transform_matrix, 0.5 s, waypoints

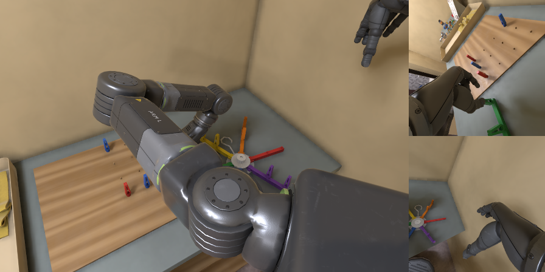R 436 44 506, -1 0 -100, 100 0 -1, 96, tips 15 -12 123, 21 106 124, 4 106 125, -13 107 122, -28 104 102. L 348 419 100, -8 -11 -99, 68 -73 2, 17, tips 15 -23 124, 17 -67 125, 7 -44 66, -10 -42 58, -22 -41 53. Base. Camera -176 200 741, 69 21 -69, 33 -94 4
right matrix: 0.001 1.000 -0.006 0.436 1.000 -0.001 -0.004 0.044 -0.004 -0.006 -1.000 0.506; gripper: 0.096; thumb: 0.015 -0.012 0.123; index: 0.021 0.106 0.124; middle: 0.004 0.106 0.125; ring: -0.013 0.107 0.122; little: -0.028 0.104 0.102
left matrix: 0.728 0.680 -0.080 0.348 0.672 -0.732 -0.107 0.419 -0.131 0.024 -0.991 0.100; gripper: 0.017; thumb: 0.015 -0.023 0.124; index: 0.017 -0.067 0.125; middle: 0.007 -0.044 0.066; ring: -0.010 -0.042 0.058; little: -0.022 -0.041 0.053
base: 0.000 0.000 0.000

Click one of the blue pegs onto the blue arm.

right matrix: 0.001 1.000 -0.006 0.435 1.000 -0.001 -0.004 0.045 -0.004 -0.006 -1.000 0.505
left matrix: 0.672 0.738 0.061 0.344 0.737 -0.675 0.048 0.618 0.076 0.013 -0.997 0.106; gripper: 0.018; thumb: 0.015 -0.024 0.124; index: 0.016 -0.070 0.125; middle: 0.006 -0.043 0.074; ring: -0.010 -0.041 0.064; little: -0.022 -0.040 0.058
base: 0.000 0.000 -0.001
